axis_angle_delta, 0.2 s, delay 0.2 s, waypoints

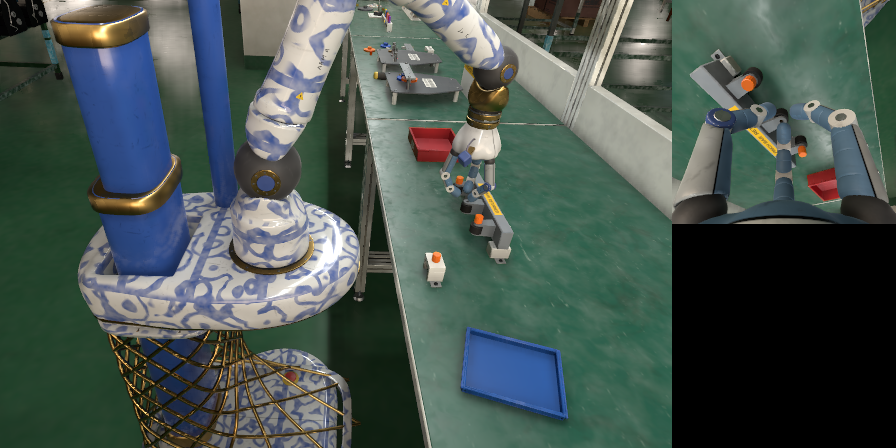R 440 129 903, 1 2 -100, -54 84 1, 19, tips 0 -19 144, 14 8 143, -15 8 144. Base. Camera 178 -663 1362, 0 82 -57, 100 3 4

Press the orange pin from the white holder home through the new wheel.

position: -4.3 -8.6 -0.5; rotation: -0.06 1.00 0.01 0.7; gripper: 2.7; thumb: 0.0 -0.3 0.2; index: 0.4 0.2 0.3; middle: -0.4 0.2 0.3
base: 0.0 0.1 0.0
